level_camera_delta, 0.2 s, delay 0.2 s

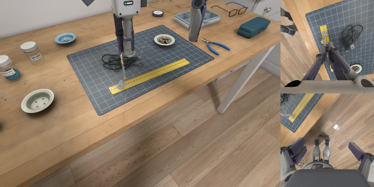R 145 120 206, 0 100 0, 98 0 -21, 120. L -36 229 351, -1 100 -1, -30 1 95, 4. Camera 363, 0 77 64, 100 0 0

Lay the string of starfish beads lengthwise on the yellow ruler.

R500500500500500500500 L529515517501500500496
